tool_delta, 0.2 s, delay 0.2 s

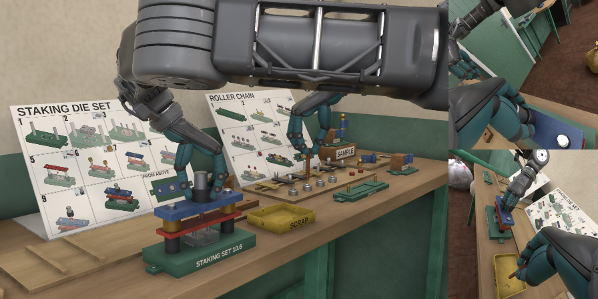R 184 179 972, 1 100 0, -100 1 -6, 5, tips 15 36 124, 21 56 125, 3 58 125, -12 52 122. L -43 232 821, -1 100 1, -99 -1 -14, 27, tips 18 -25 124, 22 -68 126, 3 -66 126, -13 -60 121. Base. Camera 354, 0 18 98, 100 0 0

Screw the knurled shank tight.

R501500500500500500495t500513496i500495498m501492496r500500500 L501502500501501565484t492484495i499513497m502508497r500500500 B500500500
